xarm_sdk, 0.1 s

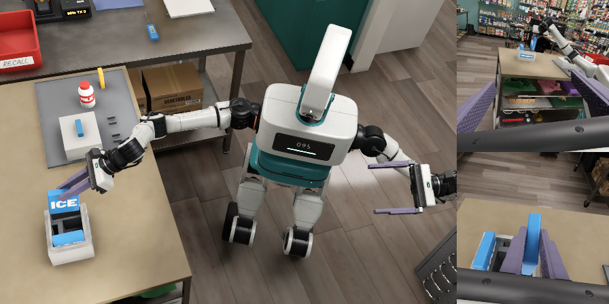R 536 -695 205, 39 -73 -57, -88 -47 0, 22. L 332 219 277, 22 -97 -13, -90 -25 35, 128. Base. Camera 1237 -182 1471, -61 -4 -79, -19 98 10
right.set_servo_cartesian([535.7, -695.3, 205.1, 179.8, -55.5, -61.5])
right.set_gripper_position(143)
left.set_servo_cartesian([332.3, 219.5, 277.3, 110.4, -67.8, -6.2])
left.set_gripper_position(850)
base.move(0.0, 0.0, 0.0)

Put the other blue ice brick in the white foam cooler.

right.set_servo_cartesian([535.0, -696.5, 196.4, 179.8, -55.6, -61.4])
right.set_gripper_position(0)
left.set_servo_cartesian([332.2, 219.6, 277.3, 110.3, -67.8, -6.2])
